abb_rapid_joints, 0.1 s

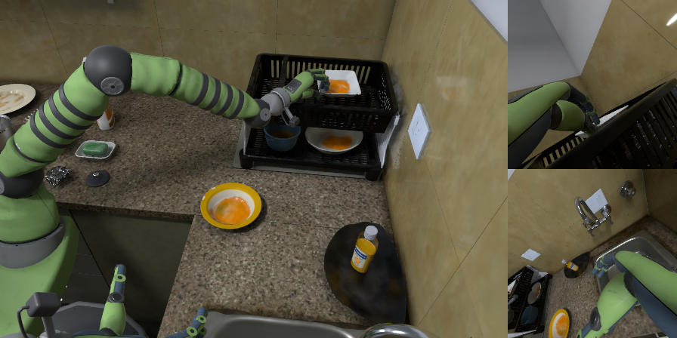R joints -5 -1 2 119 34 26 23, 555 -98 1199, 6 89 -45, 89 -25 -38, 118, tips 15 -28 141, 23 110 144, 6 110 144. L joints -10 42 -44 84 41 -44 -23, 812 634 1118, 55 63 -54, -35 -41 -84, 19, tips 15 -24 146, 23 -58 144, 6 -58 143. Torso joints 437. Camera 726 -355 1714, -8 72 -68, 99 12 0
T_ROB_R: MoveAbsJ [-5.0,-0.9,2.5,118.7,33.8,26.3,22.8], vmax, fine, tool0;
T_ROB_R: g_MoveTo 118.1;
T_ROB_R: Set_thumb [15.1,-27.7,140.8];
T_ROB_R: Set_index [23.2,110.2,143.8];
T_ROB_R: Set_middle [6.2,110.4,143.8];
T_ROB_L: MoveAbsJ [-10.5,42.4,-44.1,84.4,40.8,-43.9,-23.0], vmax, fine, tool0;
T_ROB_L: g_MoveTo 19.3;
T_ROB_L: Set_thumb [15.0,-24.0,146.5];
T_ROB_L: Set_index [23.1,-58.2,143.6];
T_ROB_L: Set_middle [6.0,-58.5,143.4];
Set_torso [437.1];

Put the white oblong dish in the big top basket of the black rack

T_ROB_L: MoveAbsJ [-12.6,40.3,-44.7,86.3,41.4,-44.1,-24.7], vmax, fine, tool0;
T_ROB_L: g_MoveTo 33.4;
T_ROB_L: Set_thumb [15.0,-14.0,146.5];
T_ROB_L: Set_index [23.1,-67.2,143.6];
T_ROB_L: Set_middle [6.0,-67.5,143.4];
